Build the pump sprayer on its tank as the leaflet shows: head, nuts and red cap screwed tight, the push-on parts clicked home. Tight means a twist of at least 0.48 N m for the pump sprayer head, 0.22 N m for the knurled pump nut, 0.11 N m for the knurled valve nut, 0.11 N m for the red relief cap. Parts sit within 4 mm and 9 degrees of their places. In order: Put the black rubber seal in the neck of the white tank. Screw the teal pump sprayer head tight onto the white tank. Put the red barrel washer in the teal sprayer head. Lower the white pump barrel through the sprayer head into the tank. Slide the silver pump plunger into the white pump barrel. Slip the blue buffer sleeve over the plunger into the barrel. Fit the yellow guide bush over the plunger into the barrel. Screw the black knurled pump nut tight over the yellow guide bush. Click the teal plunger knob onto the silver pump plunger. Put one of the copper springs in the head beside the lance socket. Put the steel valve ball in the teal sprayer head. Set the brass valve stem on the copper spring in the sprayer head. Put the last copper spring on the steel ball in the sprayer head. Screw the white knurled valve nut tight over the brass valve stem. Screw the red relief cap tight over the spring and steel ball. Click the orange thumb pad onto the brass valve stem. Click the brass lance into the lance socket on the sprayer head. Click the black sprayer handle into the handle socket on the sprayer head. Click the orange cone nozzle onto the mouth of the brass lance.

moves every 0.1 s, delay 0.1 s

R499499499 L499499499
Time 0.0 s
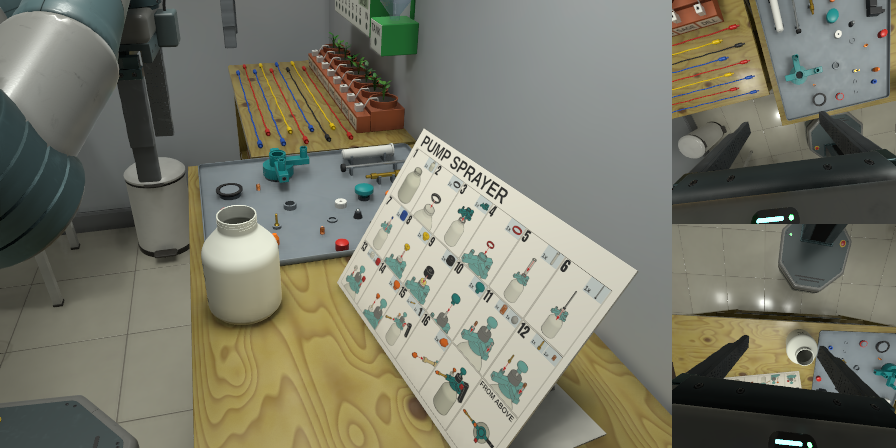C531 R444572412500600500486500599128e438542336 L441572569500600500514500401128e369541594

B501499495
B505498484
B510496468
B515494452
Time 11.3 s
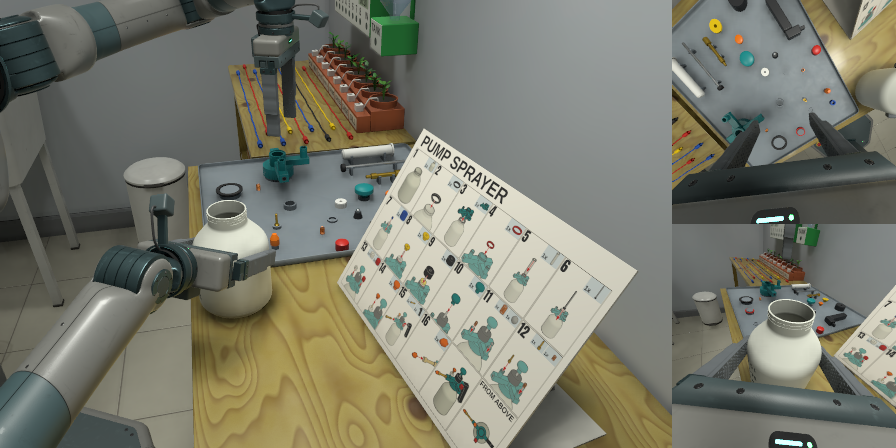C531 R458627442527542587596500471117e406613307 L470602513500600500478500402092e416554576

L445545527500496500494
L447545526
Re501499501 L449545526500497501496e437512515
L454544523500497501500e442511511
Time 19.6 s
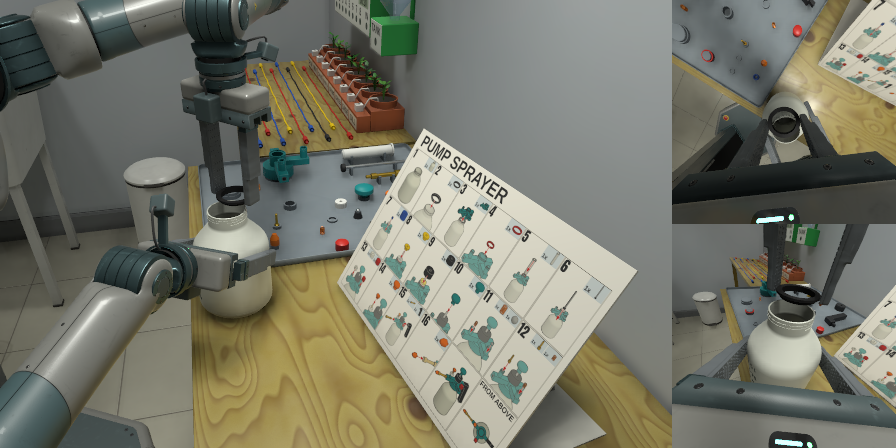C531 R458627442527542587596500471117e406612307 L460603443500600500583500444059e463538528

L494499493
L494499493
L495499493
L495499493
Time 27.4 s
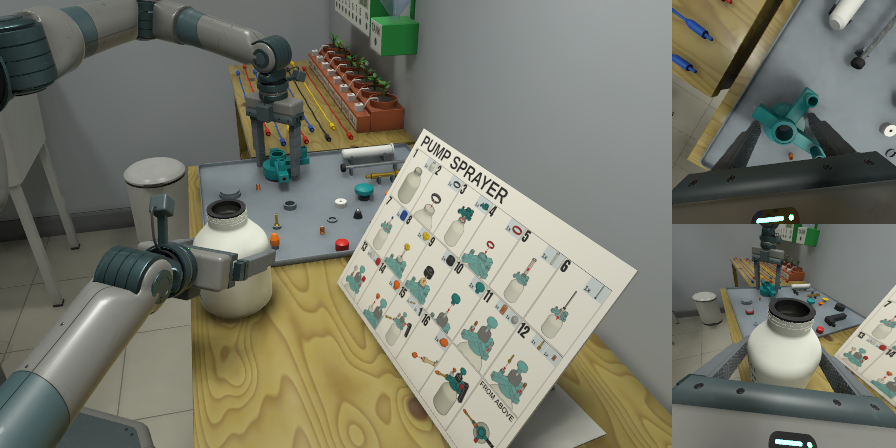C531 R458627442527542587596500470117e405612307 L464644554500600500585500448089e387561586

hold
L499499500500500500460
L499499500500500500460
L499499500500500500460
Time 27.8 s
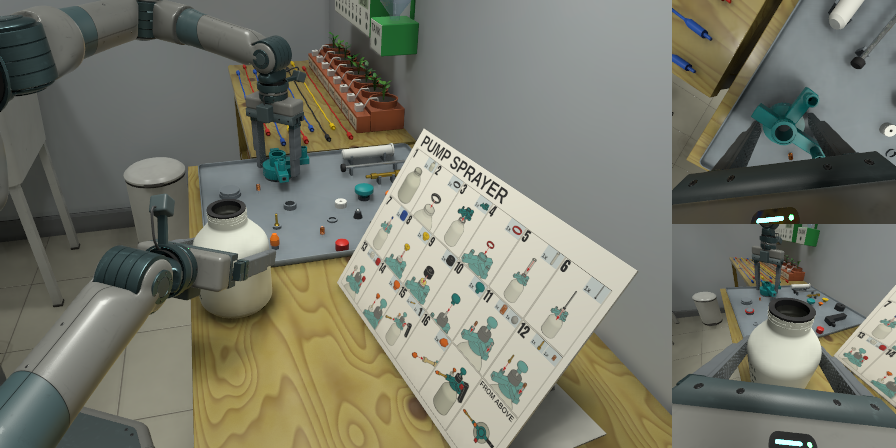C531 R458627442527542587596500471117e405612307 L464644554500600500585500448073e387561586

L499499499500500500490
L499499499500500500490
L499499499500500500490
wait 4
L499487499
L499474498
L499456490500504500500
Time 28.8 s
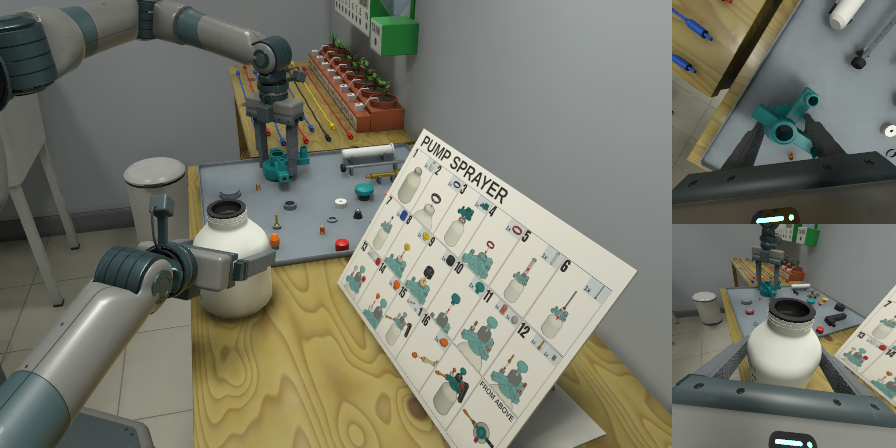C531 R458627442527542587596500470117e405612307 L464644554500600500585500448072e387561586

L498445479500510500500
L497442462500519500500
L495446446500526500500
L495455433500532500500
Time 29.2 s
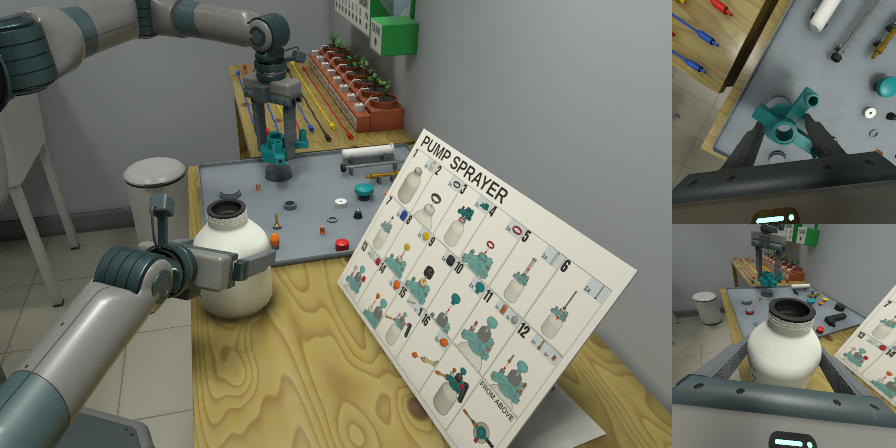C531 R458627442527542587596500470117e405612307 L464630549500600500581500441072e387561586

L494463425500536501500
L493471421500539501500
L493475419500540501500
L493477418499540501500
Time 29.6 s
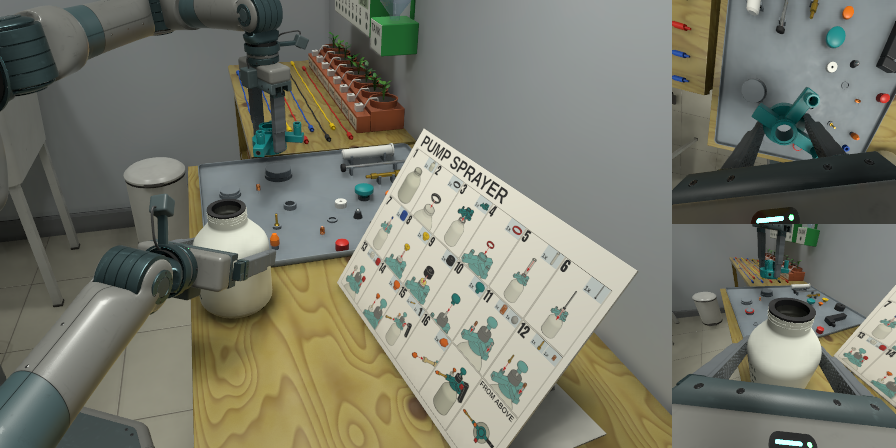C531 R458627442527542587596500471117e405612307 L463618528500600501555500417072e399558583

Re501499501 L493478418499540501500e566483471
L493478417499540501500
L493479417500540500500
L493478417500540500500
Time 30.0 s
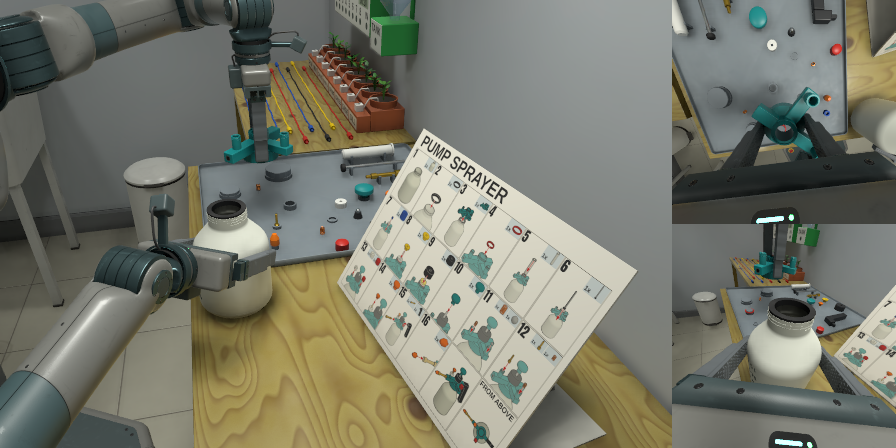C531 R458627442527542587596500471117e405612307 L461611503500600500516500401072e418554575

L493479418500540500500e570475446
L493479418499540501500e567474439
L493479418499540501500
L493480418499540501500
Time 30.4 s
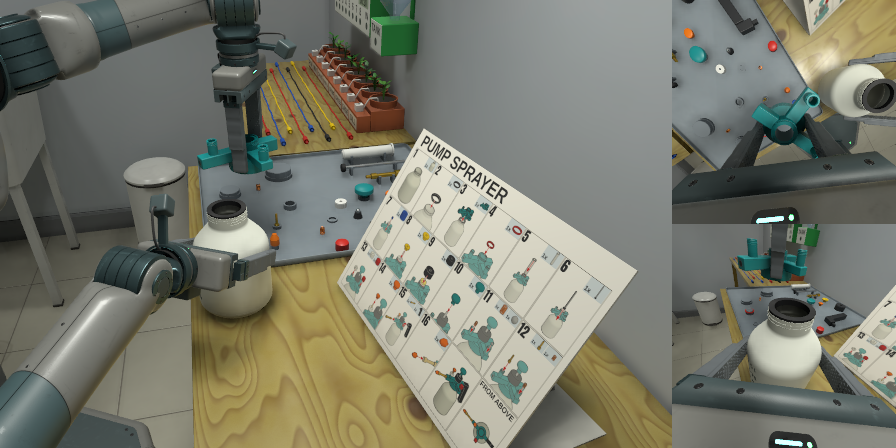C531 R458627442527542587596500471117e406612307 L459605479500600501474501403072e440546560

L493481420499539501500
L493485423499538501500
L494490429499535500500
L495500444499527500500e530495443
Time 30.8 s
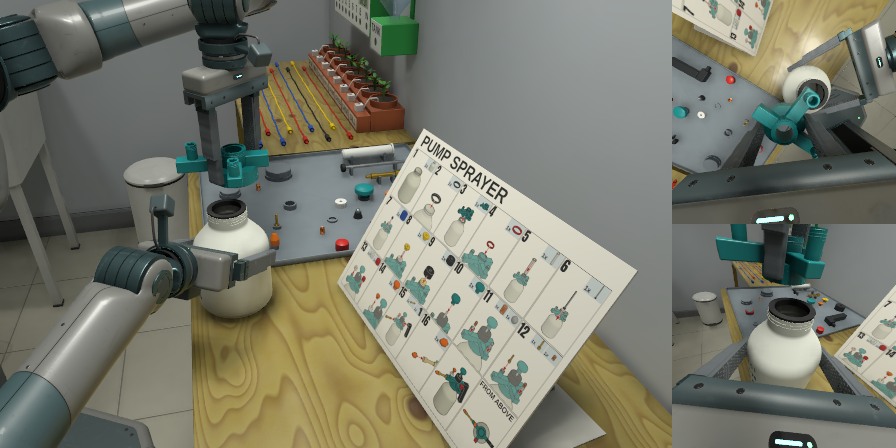C531 R458627442527542587596500471117e406612307 L458599454499600501437500422072e457540538

L496508461499519500500e520501460
L497509478e510501479
Le505504490
hold
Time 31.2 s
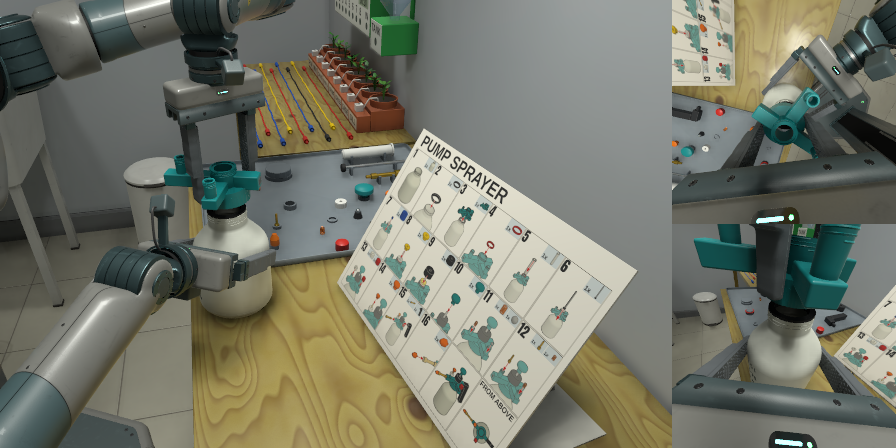C531 R458627442527542587596500471117e406612307 L457600440499600501420500440072e465539523

hold
hold
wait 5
L499500500
L499501501
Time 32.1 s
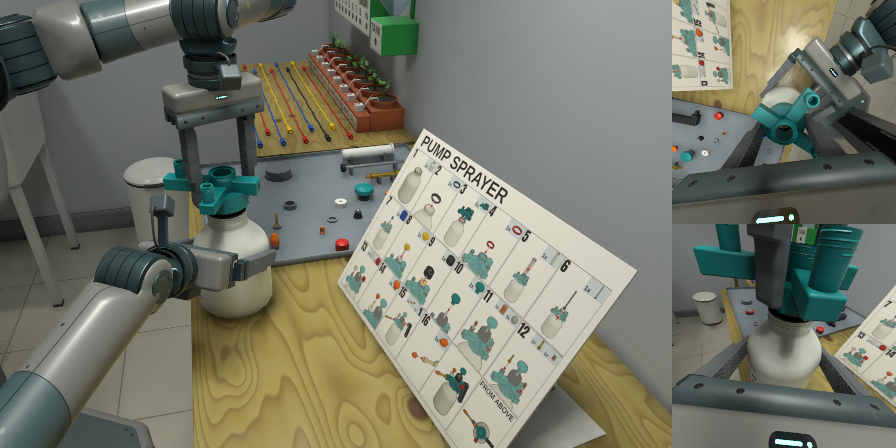C531 R458627442527542587596500471117e406612307 L457601439499600500419499441072e466539522

L499503501
L499504501
L499504500
L499504500
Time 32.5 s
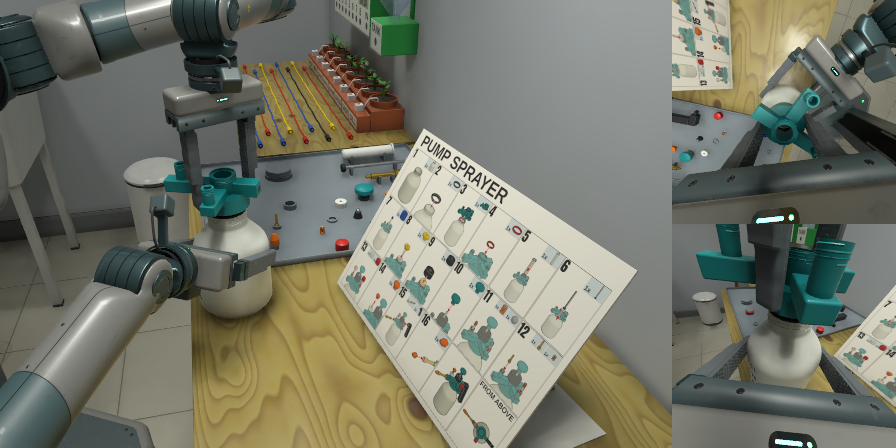C531 R458627442527542587596500471117e406612307 L457603439499600500419499441072e465540523

L499503499
L499503499
L499503499
L498503499
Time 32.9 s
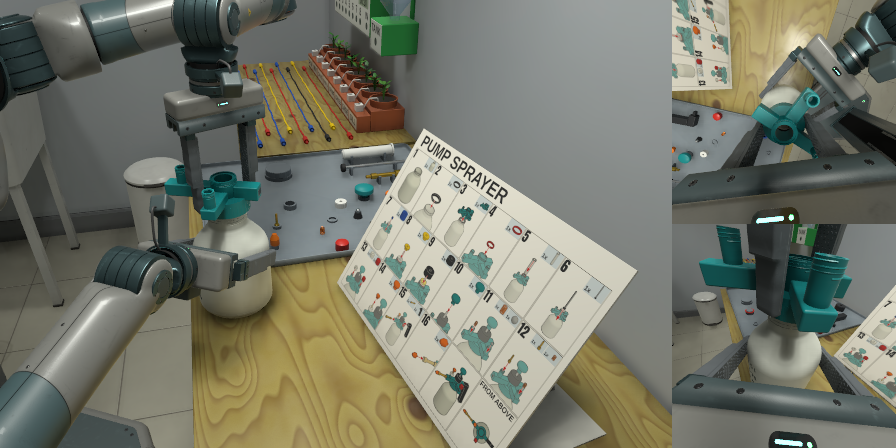C531 R458627442527542587596500471117e406612307 L457604439499600500419499441072e466541523

L498502500
L498502500
L499501500
hold
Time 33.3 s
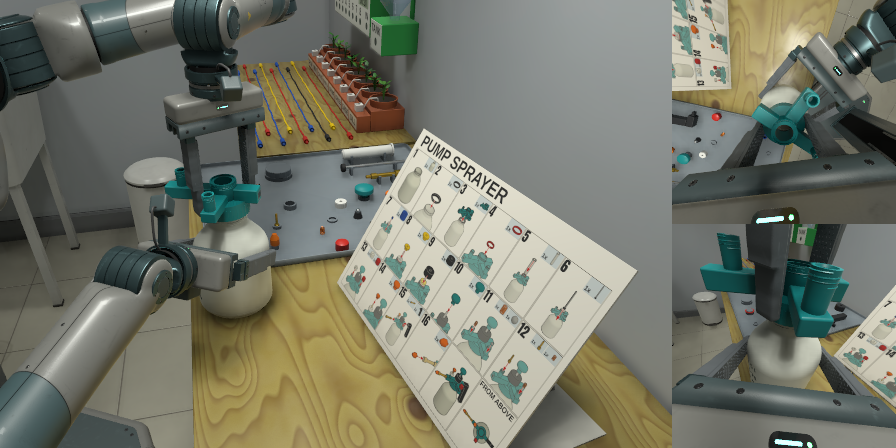C531 R458627442527542587596500471117e406612307 L457605439499600500419499441072e466541523

L499500499
L499500500
L499501500
L499500500
